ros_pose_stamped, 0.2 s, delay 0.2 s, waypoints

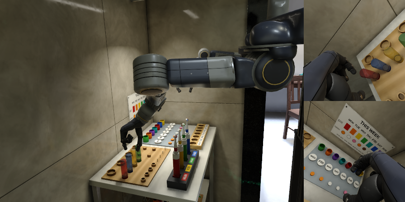R 440 -420 304, 0 0 -100, 100 -1 0, 50, tips 15 15 124, 23 79 125, 7 79 125, -10 40 66, -21 39 60. L 561 94 151, -1 20 -98, -100 1 1, 25, tips 15 -19 124, 15 -74 125, 6 -43 74, -10 -40 66, -22 -39 59. Base. Camera 154 843 545, 36 -90 -23, -93 -36 -6
right_pose: {position: {x: 0.4404, y: -0.4196, z: 0.3039}, orientation: {x: -0.712, y: -0.702, z: -0.001, w: 0.001}}
right_gripper: {position: 0.0496}
right_thumb: {thumb_x: 0.0147, thumb_y: 0.0146, thumb_z: 0.1244}
right_index: {index_x: 0.0235, index_y: 0.0794, index_z: 0.1252}
right_middle: {middle_x: 0.0066, middle_y: 0.0791, middle_z: 0.1254}
right_ring: {ring_x: -0.0100, ring_y: 0.0402, ring_z: 0.0660}
right_little: {little_x: -0.0211, little_y: 0.0389, little_z: 0.0596}
left_pose: {position: {x: 0.5608, y: 0.0941, z: 0.1514}, orientation: {x: -0.701, y: 0.706, z: 0.074, w: 0.069}}
left_gripper: {position: 0.0253}
left_thumb: {thumb_x: 0.0151, thumb_y: -0.0185, thumb_z: 0.1244}
left_index: {index_x: 0.0153, index_y: -0.0744, index_z: 0.1254}
left_middle: {middle_x: 0.0063, middle_y: -0.0432, middle_z: 0.0745}
left_ring: {ring_x: -0.0104, ring_y: -0.0398, ring_z: 0.0661}
left_little: {little_x: -0.0216, little_y: -0.0389, little_z: 0.0593}
base: {forward: 0.0000, left: 0.0000, turn_left: 0.000}

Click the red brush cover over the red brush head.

right_pose: {position: {x: 0.4407, y: -0.4195, z: 0.3044}, orientation: {x: -0.712, y: -0.702, z: -0.001, w: 0.002}}
right_gripper: {position: 0.0498}
right_thumb: {thumb_x: 0.0148, thumb_y: 0.0144, thumb_z: 0.1244}
right_middle: {middle_x: 0.0066, middle_y: 0.0792, middle_z: 0.1253}
right_ring: {ring_x: -0.0101, ring_y: 0.0403, ring_z: 0.0654}
right_little: {little_x: -0.0217, little_y: 0.0396, little_z: 0.0588}
left_pose: {position: {x: 0.6006, y: 0.1022, z: 0.1156}, orientation: {x: -0.700, y: 0.703, z: 0.086, w: 0.089}}
left_gripper: {position: 0.0249}
left_thumb: {thumb_x: 0.0157, thumb_y: -0.0186, thumb_z: 0.1244}
left_index: {index_x: 0.0152, index_y: -0.0744, index_z: 0.1253}
left_middle: {middle_x: 0.0062, middle_y: -0.0431, middle_z: 0.0744}
left_ring: {ring_x: -0.0104, ring_y: -0.0399, ring_z: 0.0658}
left_little: {little_x: -0.0213, little_y: -0.0389, little_z: 0.0593}
base: {forward: -0.0002, left: 0.0002, turn_left: 0.000}
